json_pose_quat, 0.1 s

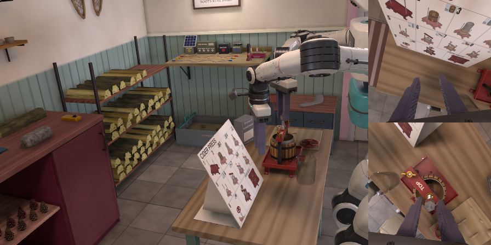R 379 -86 878, 0 0 -100, 60 -80 0, 32. L 430 241 886, 0 0 -100, 34 -94 0, 41. Base. Camera 266 1380 1445, 33 -87 -36, -94 -32 -9
{"right": {"position": [0.379, -0.086, 0.878], "rotation": [0.000, -0.949, -0.316, 0.002], "gripper": 0.032}, "left": {"position": [0.430, 0.241, 0.886], "rotation": [0.001, 0.985, 0.173, 0.000], "gripper": 0.041}, "base": [0.000, 0.000, 0.000]}

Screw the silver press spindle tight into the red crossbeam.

{"right": {"rotation": [0.000, -0.950, -0.312, 0.002], "gripper": 0.016}}
